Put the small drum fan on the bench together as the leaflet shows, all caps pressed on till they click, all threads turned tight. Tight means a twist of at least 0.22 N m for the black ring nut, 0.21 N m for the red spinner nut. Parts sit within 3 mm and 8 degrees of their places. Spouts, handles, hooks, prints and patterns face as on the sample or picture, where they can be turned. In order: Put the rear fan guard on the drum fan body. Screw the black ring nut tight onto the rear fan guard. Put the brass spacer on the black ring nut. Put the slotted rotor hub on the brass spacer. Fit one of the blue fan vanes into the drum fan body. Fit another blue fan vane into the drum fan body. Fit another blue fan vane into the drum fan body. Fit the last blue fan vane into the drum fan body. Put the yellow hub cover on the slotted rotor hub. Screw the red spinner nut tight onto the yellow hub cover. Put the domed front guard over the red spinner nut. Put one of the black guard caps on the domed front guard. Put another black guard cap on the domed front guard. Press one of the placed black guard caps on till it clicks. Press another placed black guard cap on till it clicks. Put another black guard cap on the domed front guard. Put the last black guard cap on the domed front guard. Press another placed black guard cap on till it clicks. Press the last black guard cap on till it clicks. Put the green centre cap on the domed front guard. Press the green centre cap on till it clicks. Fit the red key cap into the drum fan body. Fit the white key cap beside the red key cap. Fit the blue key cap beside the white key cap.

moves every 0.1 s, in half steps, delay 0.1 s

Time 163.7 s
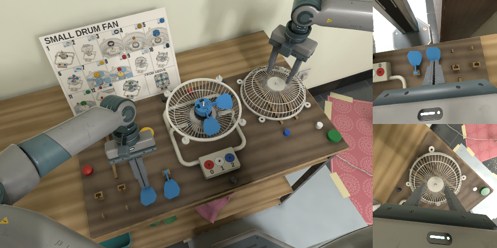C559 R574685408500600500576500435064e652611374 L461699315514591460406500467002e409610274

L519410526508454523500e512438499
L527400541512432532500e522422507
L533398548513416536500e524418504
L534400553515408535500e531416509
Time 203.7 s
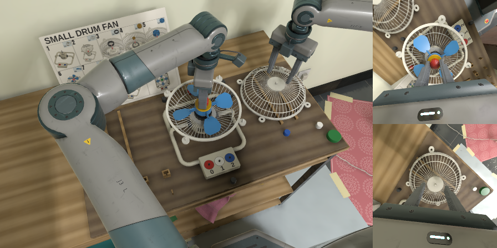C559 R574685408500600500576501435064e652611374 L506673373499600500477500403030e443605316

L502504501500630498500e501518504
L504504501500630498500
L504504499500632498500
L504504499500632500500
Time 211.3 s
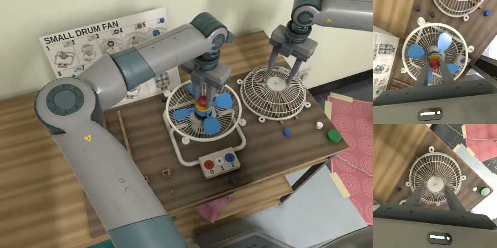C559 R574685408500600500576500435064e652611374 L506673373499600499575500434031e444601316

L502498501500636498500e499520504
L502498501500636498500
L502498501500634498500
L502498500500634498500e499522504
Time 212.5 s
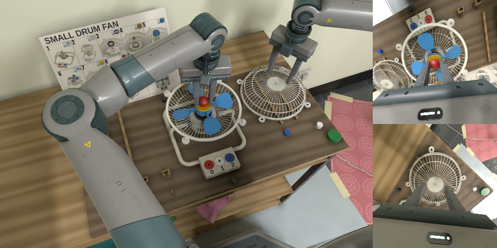C559 R574685408500600500576500435064e652611374 L506673373500600500400500501031e443610317

L500498500500584500500
L500498500500550500500
L500498500500524500500
hold
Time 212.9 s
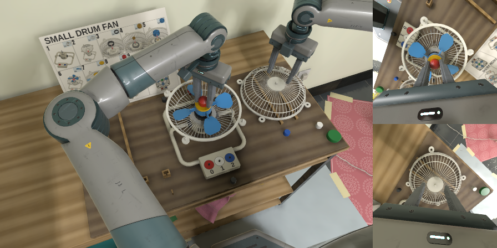C559 R574685408500600500576501435064e652611374 L507673373500600500416500554031e443612317

hold
hold
L500498500500500500511
hold
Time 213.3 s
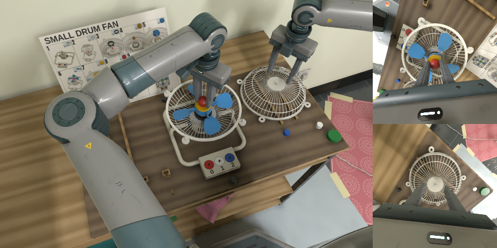C559 R574685408500600500576501435064e652611374 L507673373500600500418500557031e443612317

L500498498
hold
L499496496500488500500
L499498496500468500500e502490500
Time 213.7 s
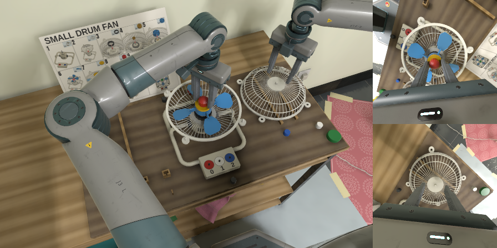C559 R574685408500600500576500435064e652611374 L506674373500600500418500557042e443612317

L500498498500436500500
L500498498500406500500
L500498498500382500500
L499498496500372500500e502488500
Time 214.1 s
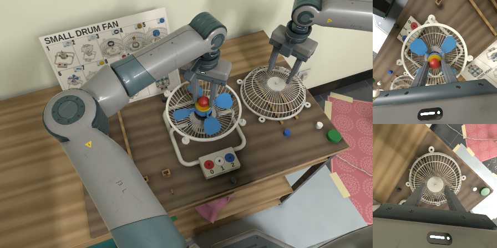C559 R574685408500600500576501435064e652612374 L506673373500600500404500527042e443610317

L499498496500368500500
L499498496500368502500
L501498498500366500500
L501498498500366500500e504488501
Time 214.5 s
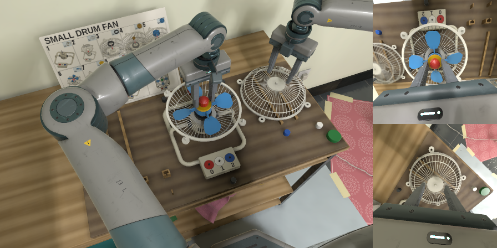C559 R574685408500600500576501435064e652611374 L506673373500600500413500451042e443608317

L500498498502366500500
L497498497500368502500
L500498498500368500500e504484499
L500498498500368500500
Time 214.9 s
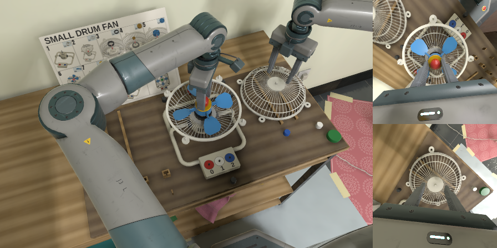C559 R574685408500600500576500435064e652611374 L506673373500600500475500403042e443606316

L500498498500366500500
L500498498500368500500e506484500
L499498496500368500500
L500498498500368500500
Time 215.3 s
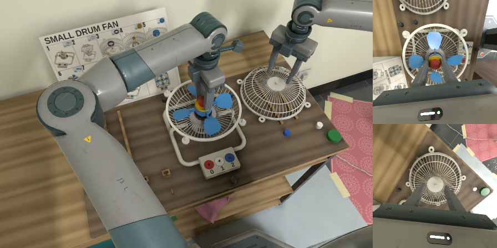C559 R574685408500600500576500435064e652611374 L506673373500600500553500415042e444603316

L499498496500366500500e506482499
L500498498500366500500
L500498498500366500500
L501498498500368500500e508480500
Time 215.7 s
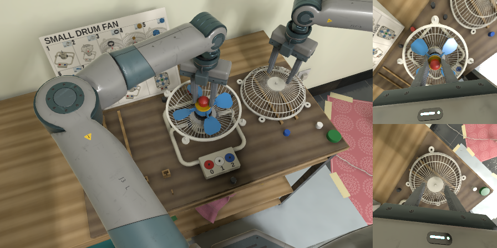C559 R574685408500600500576500435064e652611374 L506673373500600500598500480042e444599315

L499498496500368500500
L499498496500368500500
L499498496500366500500e510478498
L500498498502366500500
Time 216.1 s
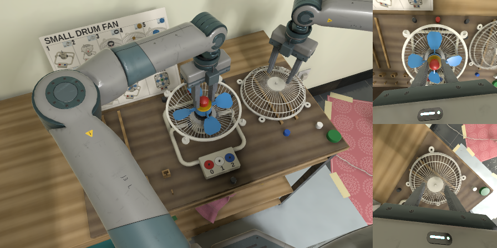C559 R574685408500600500576500435064e652611374 L507673373500600500582500557042e445595315

L500498498502366500500
L500496498500368500500e512474499
L500498498500380500500
L500498498500402500500
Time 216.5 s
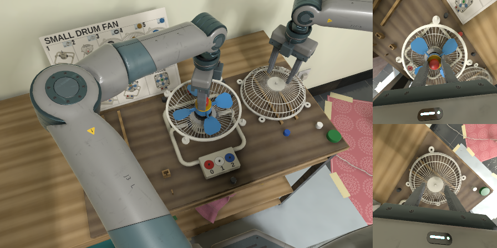C559 R574685408500600500576501435064e652611374 L507673373500600500515500599042e447590314

L499500496500434500500
L499498496500466500500
hold
hold
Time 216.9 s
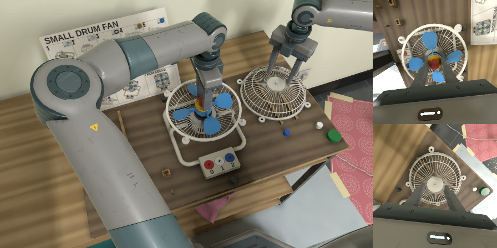C559 R574685408500600500576500435064e652611374 L506673373500600500468500595042e448587314

L500498498
hold
L500498498500500500480
hold
hold
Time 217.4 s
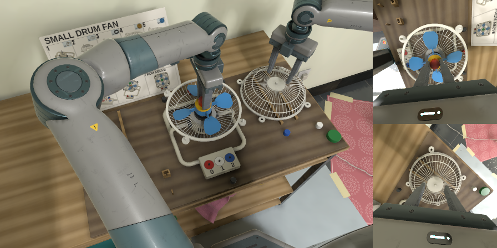C559 R574685408500600500576501435064e652611374 L507673373500600499468501595031e448587314

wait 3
L498498500502512500500
L498498500502532500500
L498498500502564500500e497514503
L498498500502596500500
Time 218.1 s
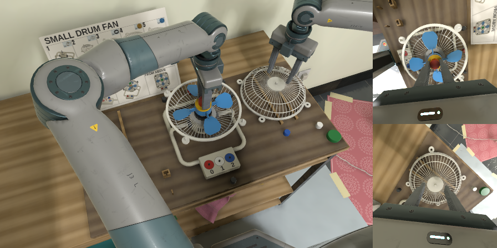C559 R574685408500600500576501435064e652611374 L507673373500600499474501597031e448588314

L498498500502620500500
L498498500502630500500e489534507
L498498500502634500500
L498498500500634500500e493528506
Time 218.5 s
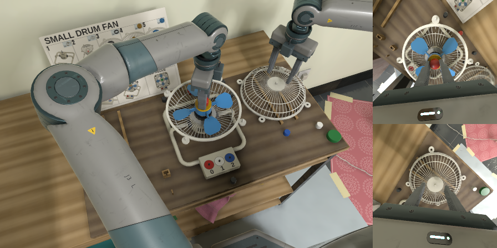C559 R574685408500600500576501435064e652612374 L507673373500600499537501593031e447592314

L499498502500634498500
L499498502500634498500
L499498502500634498500e495526505
L499498502502634500500
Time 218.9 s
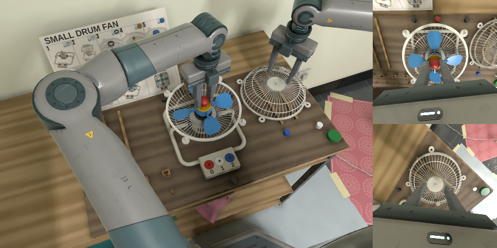C559 R574685408500600500576501435064e652612374 L506673373500600499593501537031e445596315

L500498502502634500500
L500498502501634498500
L500498502501634498500e497524505
L500498502501636498500
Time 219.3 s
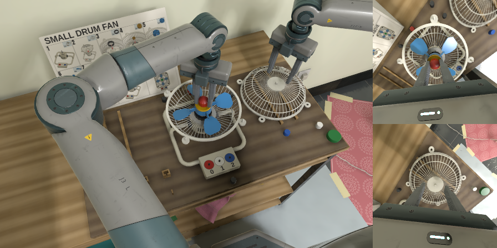C559 R574685408500600500576501435064e652611374 L506673373499600499591500459031e444600316

L500498502501636498500
L500498502500636498500e499520504
L502498501500634498500
L502498501500634498500
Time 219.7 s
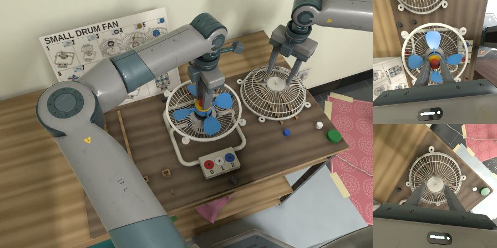C559 R574685408500600500576500435064e652612374 L506674373499600500533500405031e443604316

L502498500500634498500
L502498500500634498500e501520506
L502498500500634500500
L502498500500634500500
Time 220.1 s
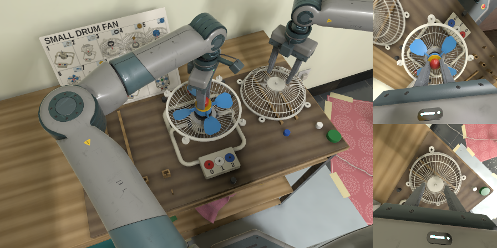C559 R574685408500600500576500435064e652612374 L506674373500600500454500411031e443607316

L502498500500636500500e503516505
L502498500500636500500
L502498500500634500500
L500498500500634500500e503514505
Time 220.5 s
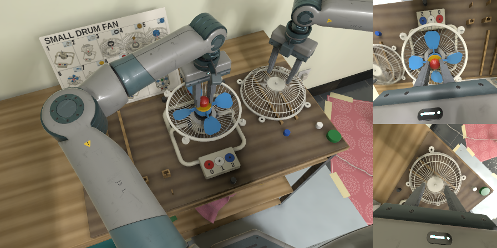C559 R574685408500600500576500435064e652612374 L506674373500600500404500472031e443609317

L500498500500622500500
L500498498500600500500
L500498498500568500500
L500498498500536500500
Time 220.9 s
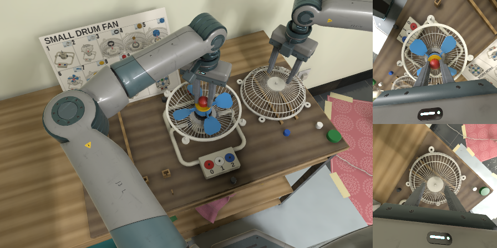C559 R574685408500600500576501435064e652611374 L506674373500600500410500543031e443611317

hold
hold
hold
L500498500500500500511
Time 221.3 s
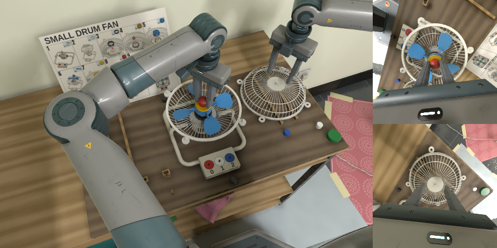C559 R574685408500600500576500435064e652611374 L507674373500600500418500557031e442612317

hold
hold
hold
L499498496500498500500
L499498496500480500500
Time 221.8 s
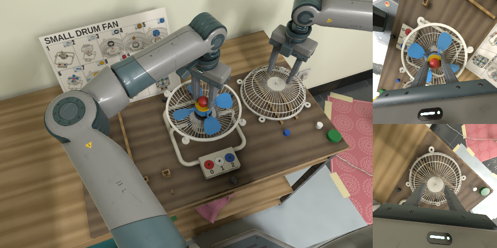C559 R574685408500600500576500435064e652611374 L507674373500600500418500557042e443612317

L499498496500454500500
L499498496500420500500e502490500
L500498498500392500500
L500498498500374500500
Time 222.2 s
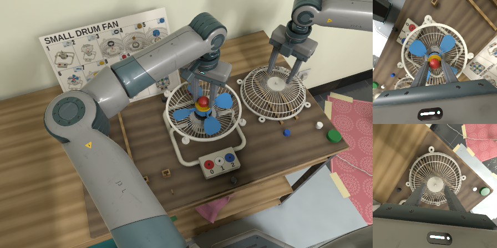C559 R574685408500600500576500435064e652611374 L506674373500600500407500536042e443612317

L500498498500368500500e502490500
L500498498500368500500
L500498498500368500500
L499498496500368500500e504486501
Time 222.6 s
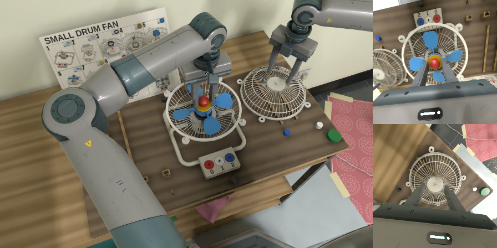C559 R574685408500600500576501435064e652611374 L506674373500600500408500460042e443609317

L499498496500366502500
L499498496500366502500
L501498498500366500500e504484499
L500498498502368500500
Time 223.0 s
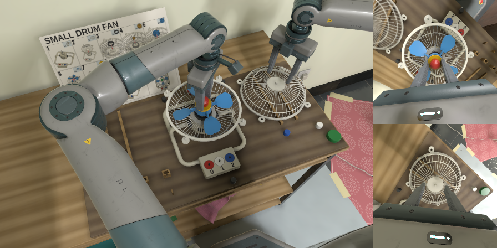C559 R574685408500600500576500435064e652611374 L506674373500600500466500406042e443606317

L500498498500368500500
L499498496500368500500
L500498498500366500500e506484500
L500498498500366500500
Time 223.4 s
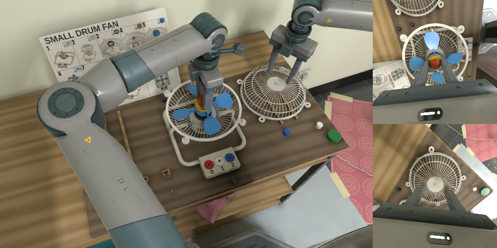C559 R574685408500600500576500435064e652611374 L507674373500600500544500410042e443604316

L500498498500368500500
L500498498500368500500e506482499
L499498496500368500500
L499498496500366500500
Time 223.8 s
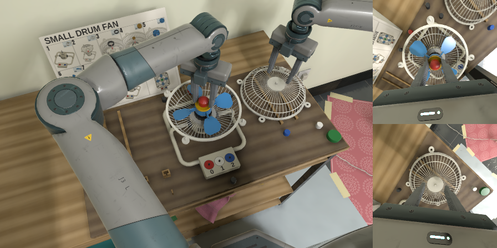C559 R574685408500600500576500435064e652611374 L507674373500600500595500470042e444600316

L500498498502366500500e506482499
L500498498500366500500
L500498498500368500500e510474498
L499498496500368500500
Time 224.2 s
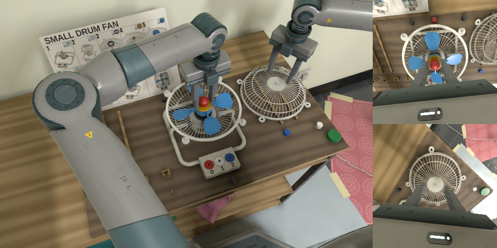C559 R574685408500600500576500435064e652611374 L507674373500600500588500548042e445596315

L500496498502368500500
L499498496500368500500e512476499
L500498498500370500500
L500498498500390500500
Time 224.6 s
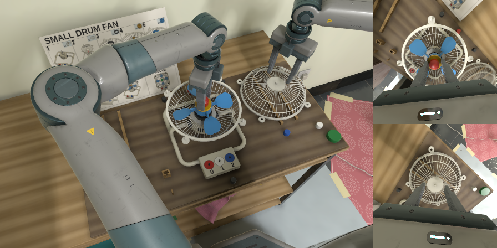C559 R574685408500600500576500435064e652611374 L506674373500600500526500597042e447591314

L500498498502416500500
L499498496500452500500
L499498496500478500500
L500498498
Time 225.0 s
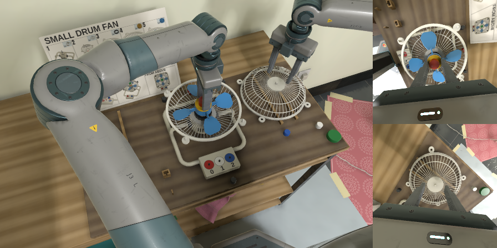C559 R574685408500600500576501435064e652611374 L506674373500600500471500596042e448588314

hold
hold
L499498496500500500480
hold
hold
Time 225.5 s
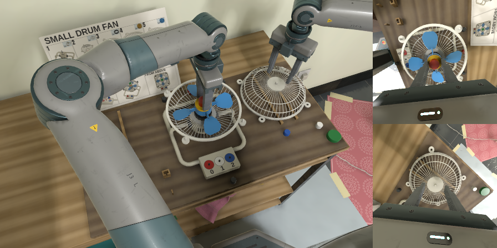C559 R574685408500600500576500435064e652611374 L507674373500600499468501595032e448588314

L498498500
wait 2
L498498500502512500500
L498498500502532500500
L498498500502564500500e497514505
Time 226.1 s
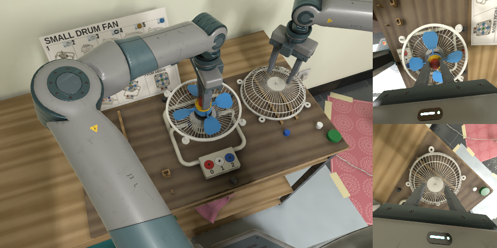C559 R574685408500600500576501435064e652611374 L507674373500600499472501596030e448588314

L498498500502596500500
L498498500502618500500
L498498500502630500500e491532506
L498498500502634500500
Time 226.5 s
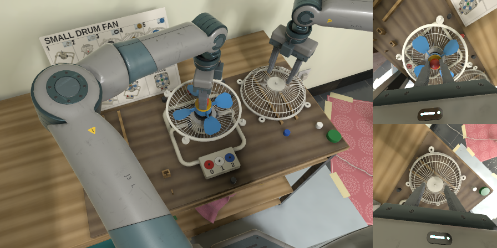C559 R574685408500600500576501435064e652611374 L507674373500600499528501596030e447591314

L498498500500634500500
L498498500500634498500e493528506
L499498502500634498500
L499498502500634498500
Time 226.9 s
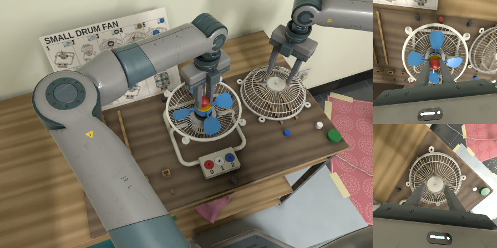C559 R574684408500600500576501435064e652611374 L506674373500600499589501546031e445596315

L500498502502634500500e495528505
L500498502501634498500
L500498502501636498500e497520503
L500498502501636498500
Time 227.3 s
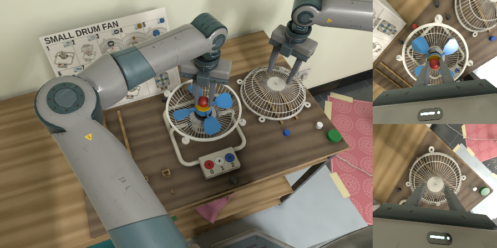C559 R574685408500600500576501435064e652611374 L506674373499600499595500468030e444600316

L500498502501634498500
L500498502500634498500
L500498502500634498500e499520504
L502498501500634498500
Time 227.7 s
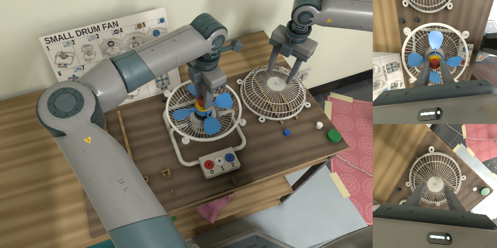C559 R574685408500600500576501435064e652611374 L506674373499600500542500409030e443603316

L502498501500634498500
L502498500500636500500
L502498500500636500500e501516504
L502498500500634500500
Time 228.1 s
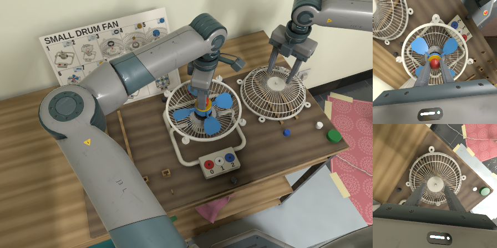C559 R574685408500600500576500435064e652611374 L506674373500600500463500407030e443607316

L502498500500634500500
L502498500500634500500
L502498500500636500500e503514505
L500498500498634500500
